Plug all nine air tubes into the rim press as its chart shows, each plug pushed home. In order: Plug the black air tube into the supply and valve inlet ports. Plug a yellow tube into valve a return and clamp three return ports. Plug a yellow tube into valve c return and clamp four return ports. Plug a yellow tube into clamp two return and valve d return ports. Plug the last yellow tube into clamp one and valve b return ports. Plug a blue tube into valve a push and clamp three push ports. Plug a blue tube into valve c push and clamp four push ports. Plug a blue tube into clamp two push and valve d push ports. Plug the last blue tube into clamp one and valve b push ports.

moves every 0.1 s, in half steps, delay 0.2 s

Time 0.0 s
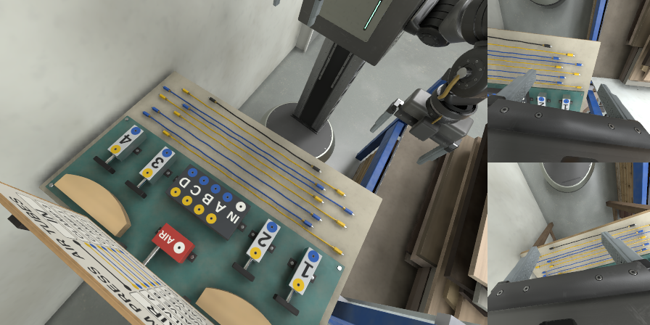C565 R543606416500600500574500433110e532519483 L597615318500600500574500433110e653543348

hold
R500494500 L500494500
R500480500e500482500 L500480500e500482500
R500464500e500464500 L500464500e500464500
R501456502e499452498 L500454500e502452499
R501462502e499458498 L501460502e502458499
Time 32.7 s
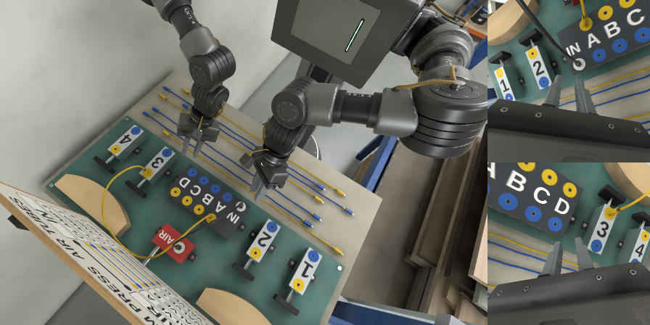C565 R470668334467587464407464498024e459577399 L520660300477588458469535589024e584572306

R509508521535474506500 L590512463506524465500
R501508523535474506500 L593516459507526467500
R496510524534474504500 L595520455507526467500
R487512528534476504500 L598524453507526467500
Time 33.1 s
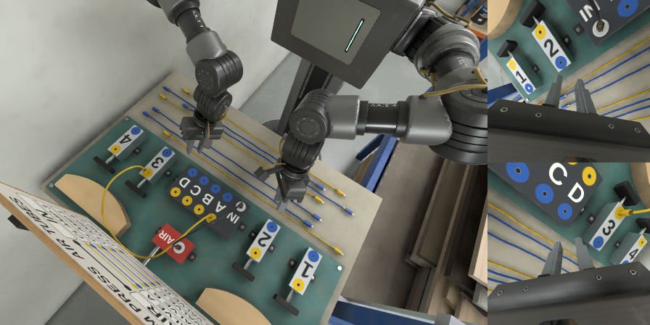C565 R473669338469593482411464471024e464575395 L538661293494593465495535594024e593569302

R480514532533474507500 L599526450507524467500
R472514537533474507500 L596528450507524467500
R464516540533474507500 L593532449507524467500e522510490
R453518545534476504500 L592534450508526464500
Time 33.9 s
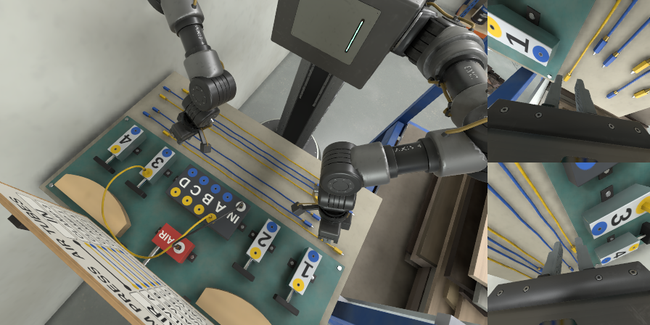C565 R461675352463592513430482430024e469576390 L574673273525592471540518590024e606573296

R426520555528480506500 L550526470505520471500
R435516547522484505500 L534520478505518478500
R447512537517488504500 L520514487504514483500
R468508523511492502500 L510508493501508490500
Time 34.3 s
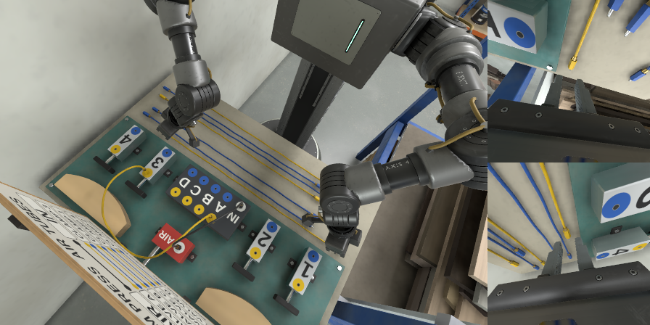C565 R447679363458587525442495418024e467579391 L586679266539587470555504584024e604578295

R486504511
R498500504501498502500
R500498500
hold
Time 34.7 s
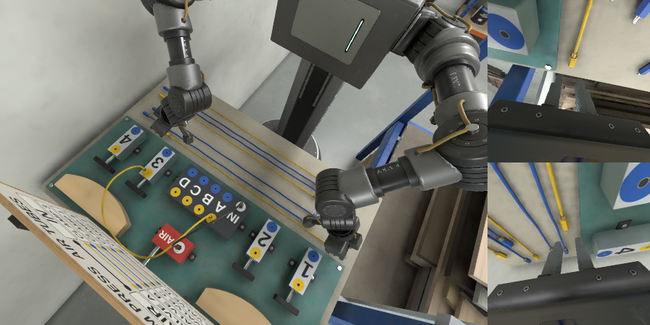C565 R441681368456585528447500415024e465581392 L588680265543585469559500581024e601581296

R497502502500500500476 L500500500502500499497
R478514517500504500500 L498502501
R459526532500508500500 L498506501
R464528528500508500500 L498512501
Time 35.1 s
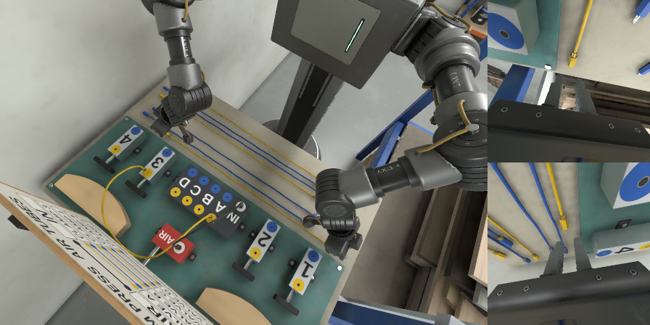C565 R441680368455585528447500415019e465580392 L588680265543585469559500581024e601581296

R482526512 L498516501
R497526502 L497520502
R502528499500500500500 L497520502
R502524499 L493520504
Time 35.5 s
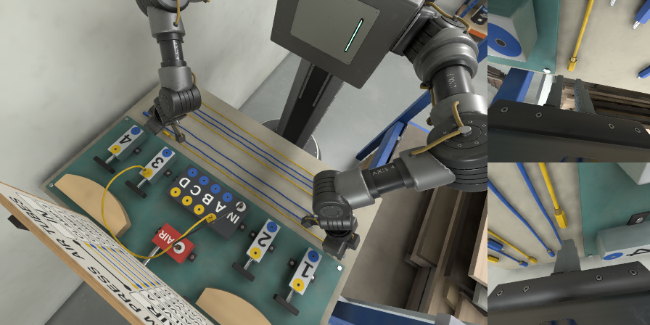C565 R435686372456585530443500418000e462584394 L587683265543585469559499581021e601582296

R500520500500500500521 L493518504
L493510504
L498504501
hold
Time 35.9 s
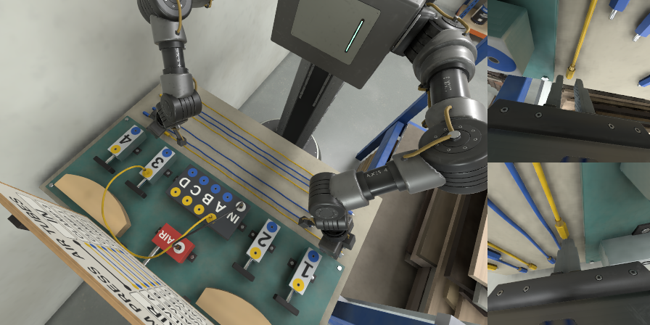C565 R435690372456585530443500418000e462588393 L586686266543585469559499581021e599585296

hold
hold
R502500499
R515500490 L500508500
R529500481 L500516500
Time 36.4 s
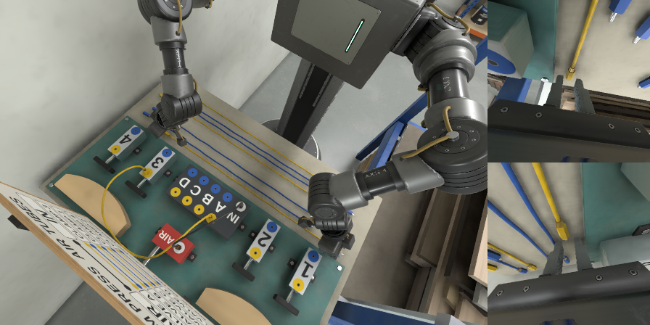C565 R435690372456585530443500418021e462588393 L586687266543585469559499581021e599586296

R540500474 L501520502
R540502474 L502518499
R529504481 L500514500
L500510500
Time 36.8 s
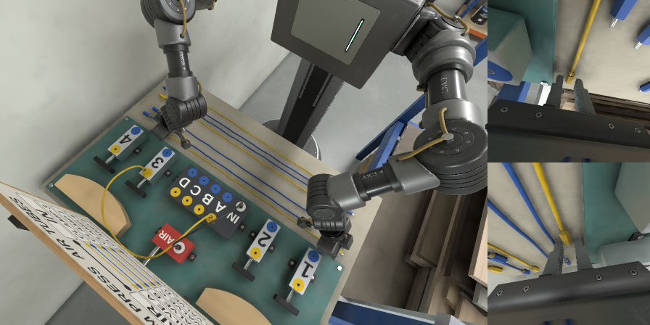C565 R440691369456585530443500418021e465589391 L586689266543585469559499581021e598588296

hold
R500504500499500498500
hold
R500504500499500498479 L498504501501500502479
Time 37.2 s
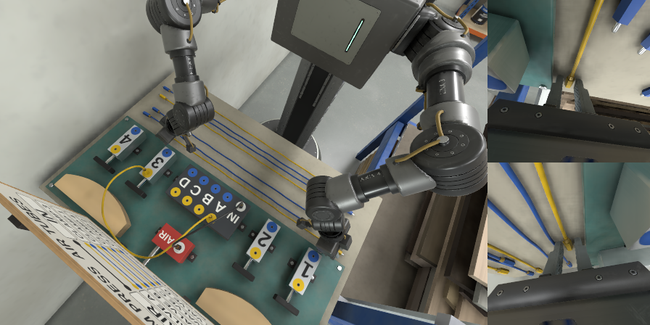C565 R443691367456585530443500418021e467590388 L586691266543585469559500581021e598589296

hold
hold
R500502500500500500500
hold
